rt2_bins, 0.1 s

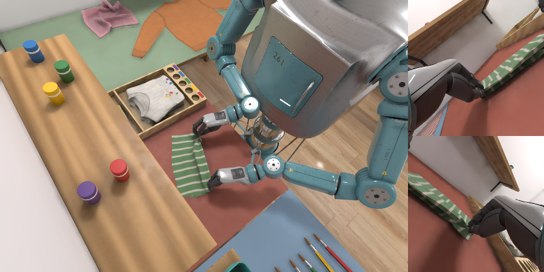R 346 -111 37, 47 -22 -85, 77 -36 52, 0, tips 12 37 125, 21 48 125, 5 51 126. L 435 80 36, 47 -22 -85, -77 36 -52, 0, tips 16 -36 125, 21 -48 125, 3 -43 123. Base. Camera 715 248 866, -39 -35 -85, -79 61 11

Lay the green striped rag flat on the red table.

0 125 129 126 128 127 128 255 128 128 128 128 128 128 128 128 128 125 129 127 128 128 128 255 128 128 128 128 128 128 128 128 128 128 128 128
